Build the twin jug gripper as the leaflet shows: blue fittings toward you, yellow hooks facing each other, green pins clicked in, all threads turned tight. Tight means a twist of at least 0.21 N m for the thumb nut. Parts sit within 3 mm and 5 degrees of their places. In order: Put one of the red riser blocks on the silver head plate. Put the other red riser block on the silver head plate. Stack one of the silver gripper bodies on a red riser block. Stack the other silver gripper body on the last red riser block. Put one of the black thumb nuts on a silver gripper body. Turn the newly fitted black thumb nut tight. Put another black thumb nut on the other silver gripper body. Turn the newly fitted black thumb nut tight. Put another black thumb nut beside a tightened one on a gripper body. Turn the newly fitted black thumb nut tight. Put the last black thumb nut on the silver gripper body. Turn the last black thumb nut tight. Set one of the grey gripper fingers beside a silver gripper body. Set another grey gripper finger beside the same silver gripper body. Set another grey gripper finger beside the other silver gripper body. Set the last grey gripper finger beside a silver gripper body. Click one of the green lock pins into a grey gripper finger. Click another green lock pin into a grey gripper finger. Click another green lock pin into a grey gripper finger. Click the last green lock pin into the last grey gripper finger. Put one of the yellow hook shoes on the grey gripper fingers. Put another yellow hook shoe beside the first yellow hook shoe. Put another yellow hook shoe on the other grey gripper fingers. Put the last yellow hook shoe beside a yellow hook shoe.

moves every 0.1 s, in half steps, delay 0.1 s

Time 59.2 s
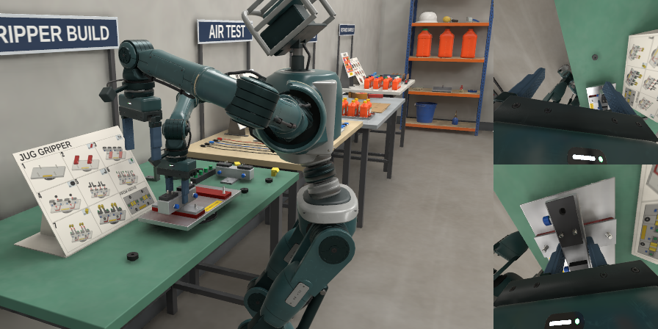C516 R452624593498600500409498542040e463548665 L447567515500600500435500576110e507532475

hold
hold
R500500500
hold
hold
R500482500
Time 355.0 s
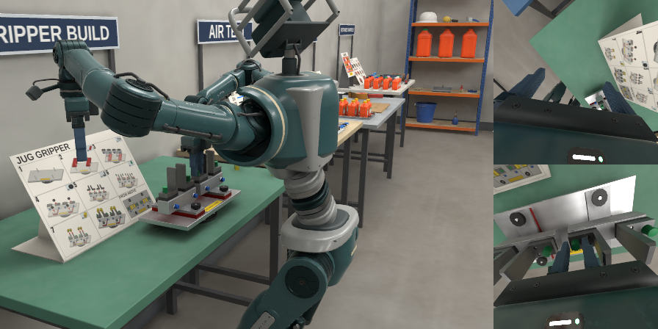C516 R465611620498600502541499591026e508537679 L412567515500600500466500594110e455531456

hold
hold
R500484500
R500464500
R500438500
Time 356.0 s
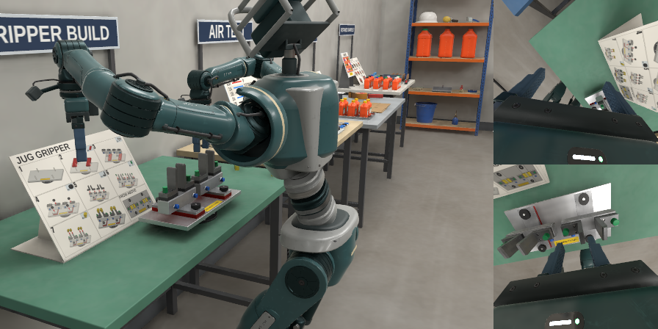C516 R468592626498600501541500591045e517529683 L412567515500600500466500594110e455532456

R557498591501496498500
R557502591501496498500
R557506591500494500500
R557508591500494500500
R557510591501496498500
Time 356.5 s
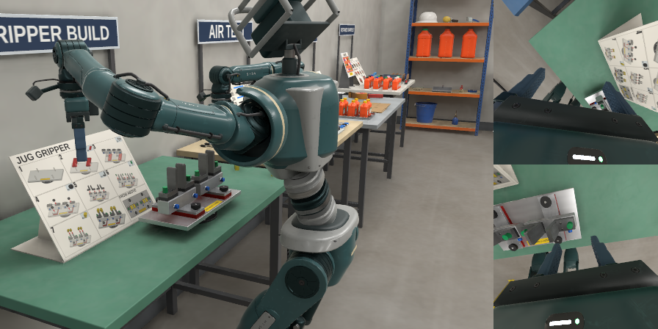C516 R483591650498600501537500593056e545536693 L412567515500600500466500594110e455532456

R557512591501496498500
R555514590500496500500
R555516590500496500500
R555518590500496500500
R555522590501494498500
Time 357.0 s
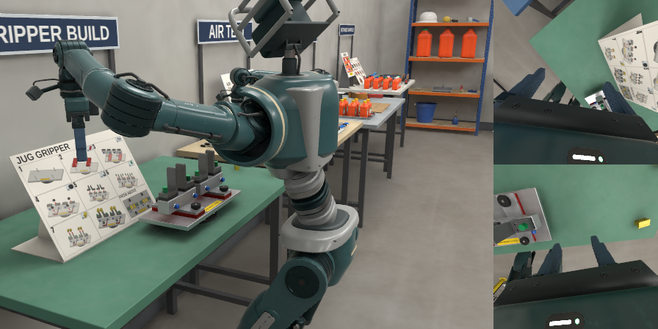C516 R500594676499600500533501594056e572547692 L412567515500600500466500594110e455532456

R554526589
R554528589502496501500
R554532588502496501500e547524474
R553538587502496501500e535522479
R550544583500496500500e529518483
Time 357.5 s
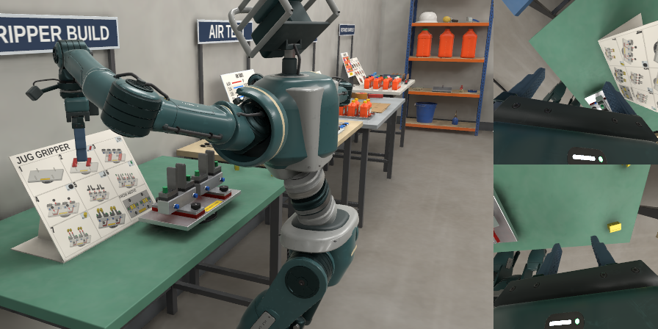C516 R514601698499600500529500596056e588554686 L412567515500600500466500594110e455532456

R549550581500496500500e522510487
R546558574e511508492
R540564567502496501500
R529568553
R521568538
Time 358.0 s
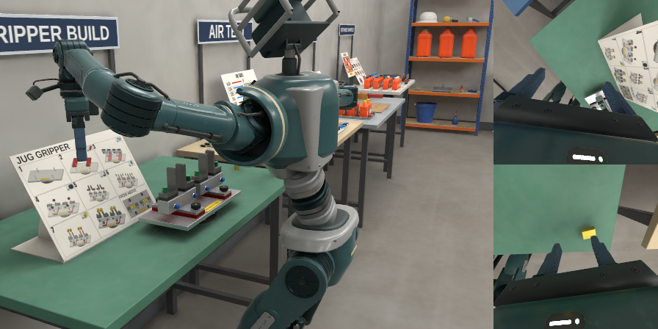C516 R528617720500600499525501597056e593557683 L412567515500600500466500594110e455531456

R512558521
R508546511
R503532504
R501520503
hold
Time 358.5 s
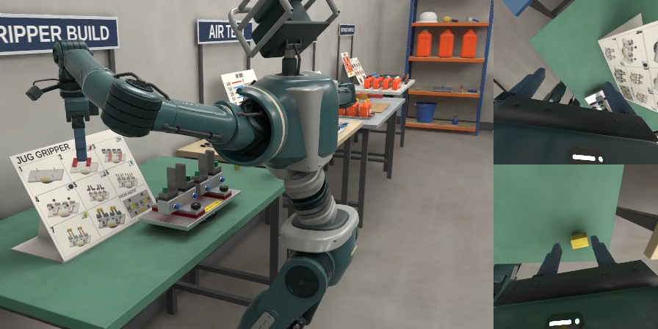C516 R530630724500600500525500597056e592556684 L412567515500600500466500594110e455531456

R500502500
hold
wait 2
R508500502500498500500
R515498501500496500500
R517498502
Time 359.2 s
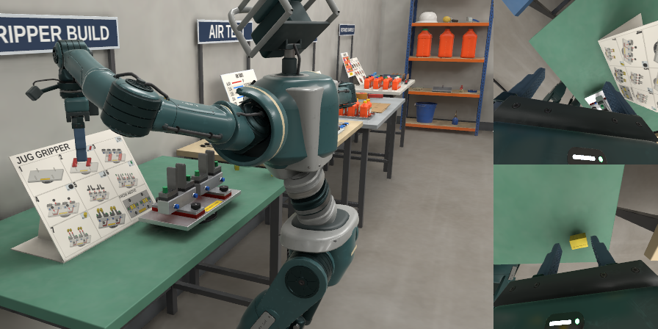C516 R531631725500600500524500597056e592556684 L412567515500600500466500594110e455531456

R511500501
R506502501
R502502501
hold
hold
hold
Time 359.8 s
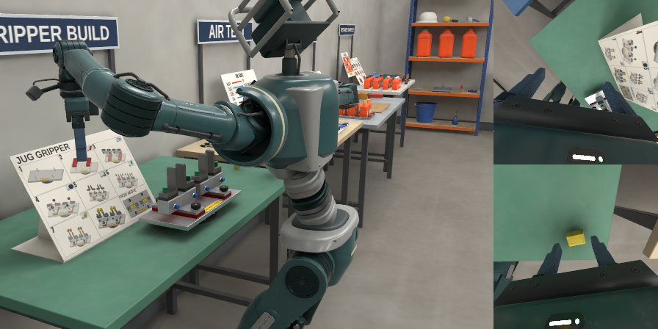C516 R533631725500600500523500597056e594557683 L412567515500600500466500594110e455531456

R500512500
R500526500
R502536501
R500538500
R500534500
R500526500
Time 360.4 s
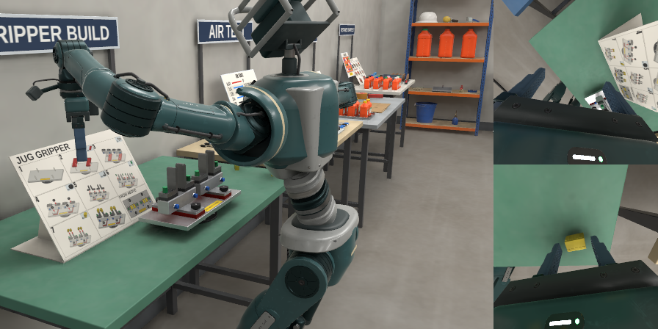C516 R534636725500600500523500597056e592556684 L412567515500600500466500594110e455531456

R500516500
R500510500
hold
hold
R500500500500500500460
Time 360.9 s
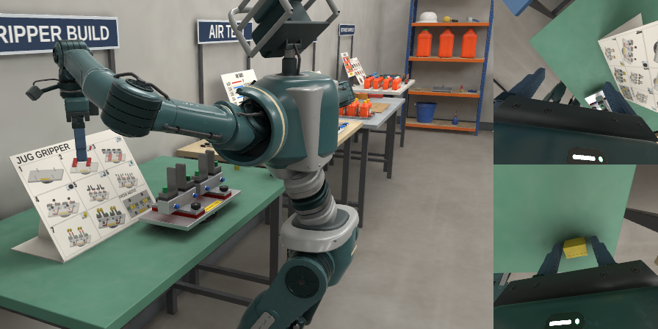C516 R534642725500600500523500597056e590556685 L412567515500600500466500594110e455531456

R500500500500500500460
R500500500500500500460
R500500500500500500460
R500500500500500500463
hold
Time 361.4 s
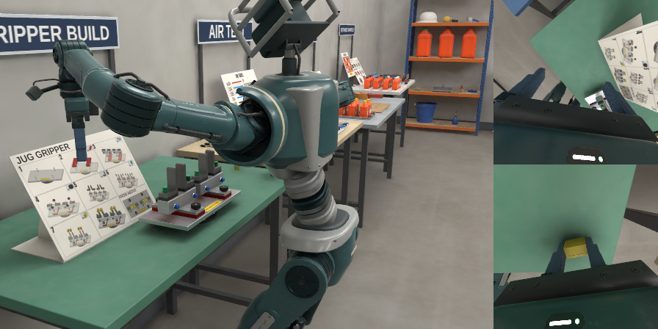C516 R534642725500600500523500597037e590556685 L412567515500600500466500594110e455531456

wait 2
R500482500
R497462496500498500500
R490438484500494500500
R481420470501486498500
R470414453501480498500
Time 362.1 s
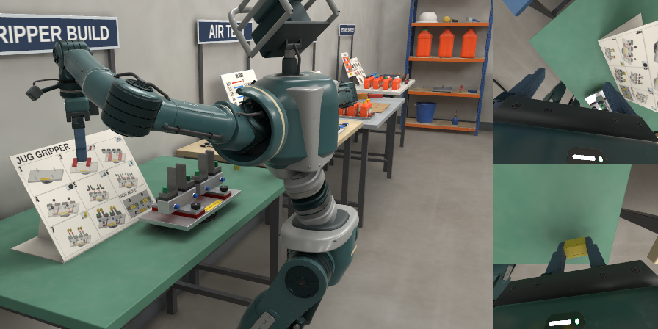C516 R532632722499600500520500598036e593556683 L412567515500600500466500594110e455531456

R459418439498474499500
R453428429498468499500
R448434425498466499500
R446440419498466499500
R446444417498464499500
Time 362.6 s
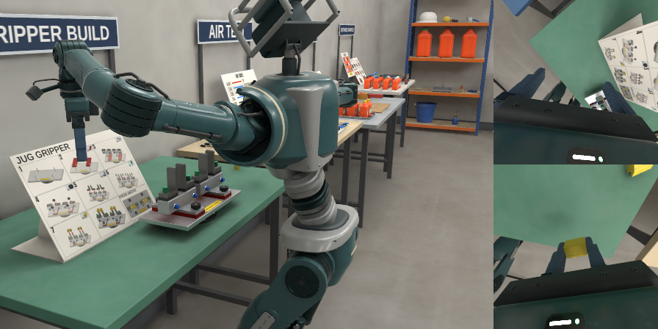C516 R520612705500600500494500600036e593555683 L412567515500600500466500594110e455531456

R444450416498462499500
R442452415500462500500
R440456414499464502500
R440458414497464501500
R441460412498462499500e421466523
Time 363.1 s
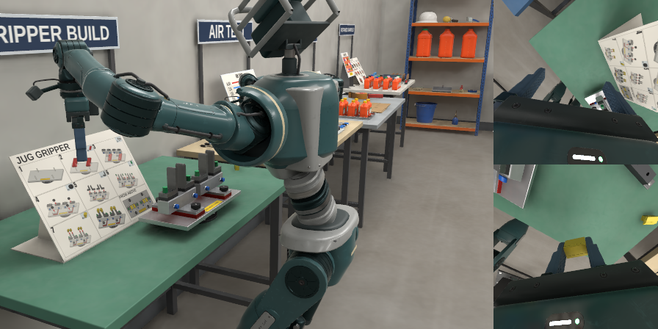C516 R506600685500600501464499593036e581551689 L412567515500600500466500594110e455531456

R441462412498460499500e416458521
R441464412499462502500e411456513
R441468412500462500500e403456507
R439470411498462499500
R438470413497462501500
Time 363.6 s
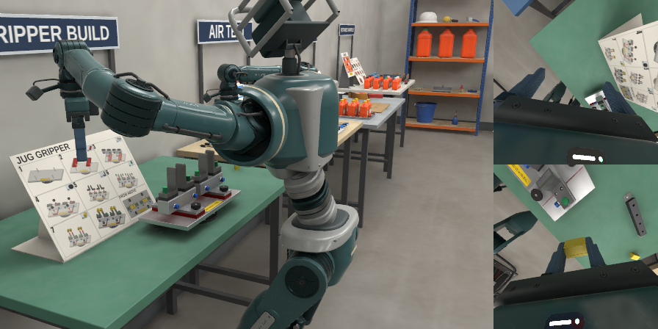C516 R488589659501600501431500572036e558541694 L412567515500600500466500594110e455531456

R440474414497462501500
R442478415499462502500
R447488422499466502500
R458502436499472502500e428482473
R476522463498484499500
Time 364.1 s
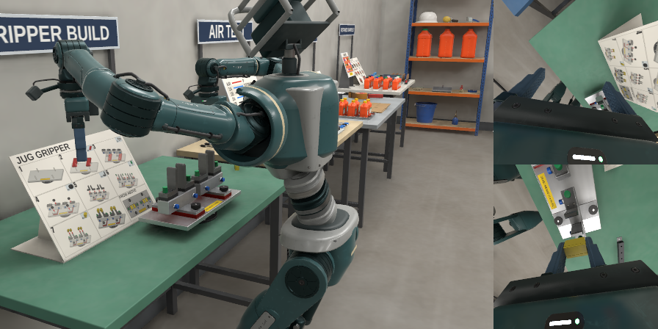C516 R473584637500600500411500545036e530532689 L412567515500600500466500594110e455531456

R492538489
R499536502
R499524502
R500510500
hold
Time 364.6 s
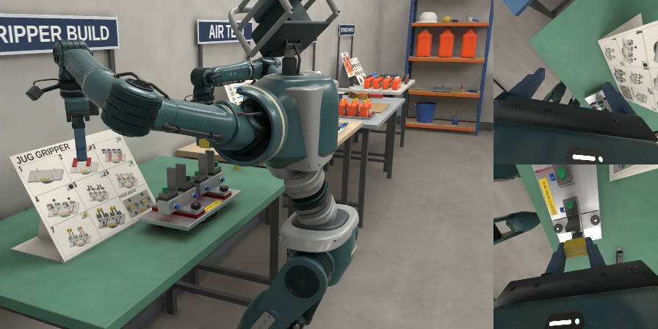C516 R471591634501600500409501541036e524534688 L412567515500600500466500594110e455531456

hold
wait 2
R496502489501500503500
R493504479
R491508473502500501500
R493510479502500501500
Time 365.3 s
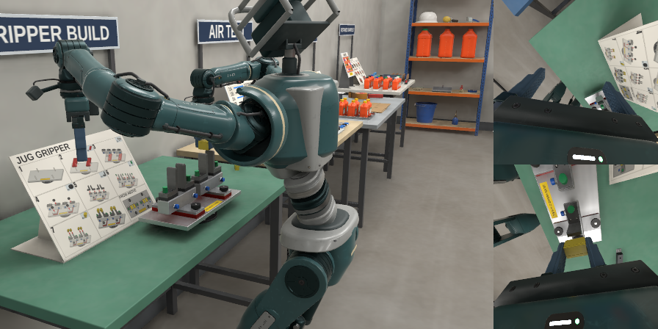C516 R470592631500600500409499541036e522534687 L412567515500600500466500594110e455531456

R496512489
R499512497
R500510500
R500510500
R500510500
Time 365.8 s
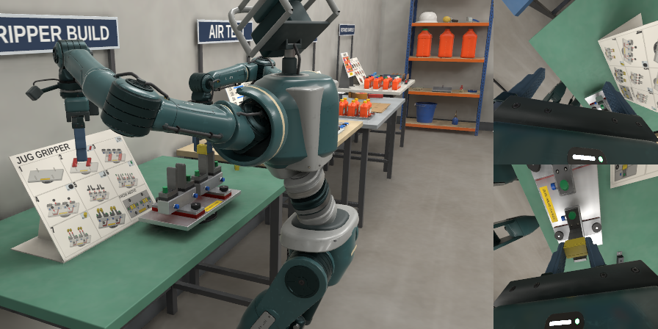C516 R469595629499600501409499541036e519534686 L412567515500600500466500594110e455531456

R500510500
hold
R500502500
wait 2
R500508500
R500516500
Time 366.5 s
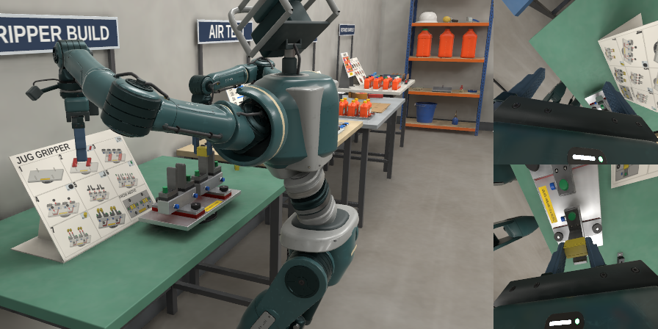C516 R469596629499600501409499541036e519535686 L412567515500600500466500594110e455531456

R500518500
R500512500
R500510500
R500508500
hold
